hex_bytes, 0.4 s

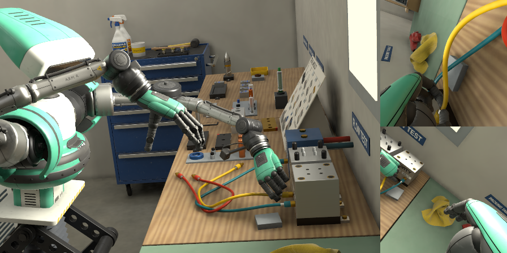R -79 393 1209, 0 100 0, 99 0 -11, 96, tips 15 -12 123, 21 106 124, 4 106 125, -13 107 122, -28 104 102. L 183 646 1420, 50 86 -10, 20 0 98, 0, tips 18 -37 106, 19 -55 108, 6 -45 63, -10 -43 56, -22 -42 51. Base. Camera 1537, -3 28 96, 99 10 0

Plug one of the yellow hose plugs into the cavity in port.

8007FC7FE80080080000080080080080080080080080080080080080080080080079682B83C800800800FF98037EC7F28088197EE8008008008008008008008008007FC7FF800
